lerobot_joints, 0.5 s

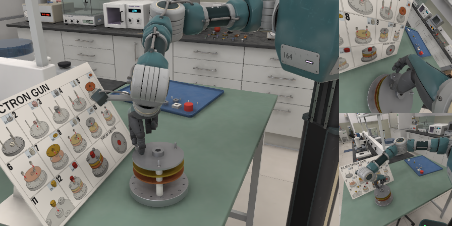R joints 90 8 -105 71 85 -111 163, 562 -39 117, 0 0 -100, -21 -98 0, 35, tips 13 21 124, 23 71 126, 6 71 125, -10 41 66, -22 40 59. Torso joints 752. Base. Camera 805 635 523, -40 -82 -41, -90 44 -1
{"j1.pos": 90.5, "j2.pos": 8.5, "j3.pos": -105.2, "j4.pos": 70.6, "j5.pos": 85.0, "j6.pos": -111.4, "j7.pos": 163.0, "grip.pos": 36, "thumb_x.pos": 13.3, "thumb_y.pos": 21.1, "thumb_z.pos": 123.7, "index_x.pos": 23.1, "index_y.pos": 70.7, "index_z.pos": 125.8, "middle_x.pos": 6.3, "middle_y.pos": 70.6, "middle_z.pos": 125.5, "ring_x.pos": -9.8, "ring_y.pos": 40.7, "ring_z.pos": 65.8, "little_x.pos": -21.9, "little_y.pos": 39.6, "little_z.pos": 59.4, "t1.pos": 751.7, "forward.pos": 0.0, "left.pos": 0.0, "turn_left.pos": 0.0}

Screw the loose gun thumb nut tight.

{"j1.pos": 90.5, "j2.pos": 9.0, "j3.pos": -105.0, "j4.pos": 71.2, "j5.pos": 85.0, "j6.pos": -111.0, "j7.pos": 163.2, "grip.pos": 35, "thumb_x.pos": 15.3, "thumb_y.pos": 22.1, "thumb_z.pos": 124.7, "index_x.pos": 23.2, "index_y.pos": 70.6, "index_z.pos": 125.8, "middle_x.pos": 5.6, "middle_y.pos": 70.4, "middle_z.pos": 125.5, "ring_x.pos": -9.8, "ring_y.pos": 40.7, "ring_z.pos": 65.9, "little_x.pos": -20.8, "little_y.pos": 38.6, "little_z.pos": 60.0, "t1.pos": 751.7, "forward.pos": 0.0, "left.pos": -0.1, "turn_left.pos": 0.0}
